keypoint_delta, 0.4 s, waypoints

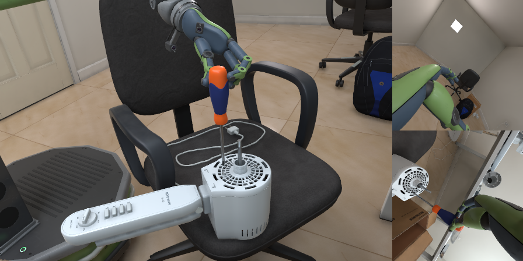R -5 194 508, -15 24 -96, 96 25 -9, 24, tips 27 47 145, 24 87 145, 6 85 146. L -294 -27 1282, 96 27 -11, -15 12 -98, 118, tips 15 27 141, 23 -110 144, 6 -110 144. Camera 987, -5 52 86, 100 10 0

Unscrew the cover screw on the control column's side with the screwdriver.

R499502500516504498488497501t500538487i499478497m500483497
